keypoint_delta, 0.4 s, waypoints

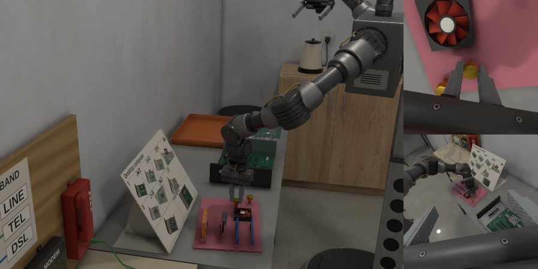R 427 226 1957, -59 50 -64, -73 1 68, 110. L 138 849 1575, 0 100 0, -92 0 40, 23. Base. Camera 893, 0 35 94, 100 -1 0

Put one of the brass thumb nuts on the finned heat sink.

R500500500 L501448513521499490479499510 B500500500
